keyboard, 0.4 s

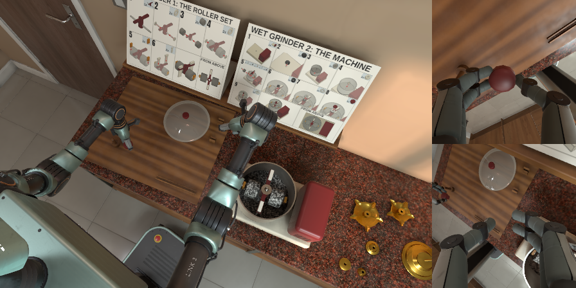R 53 918 438, -34 90 28, 94 31 16, 25, tips 0 -22 145, 12 20 147, -12 21 147. L -392 1145 472, -2 98 -18, 51 -15 -85, 32, tips 0 24 145, 12 -25 146, -12 -26 146. Base. Camera 1300, 0 92 38, 100 0 0

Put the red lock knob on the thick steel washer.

R> x1 L> d80 r44 w18 i2 q25 j2 x15
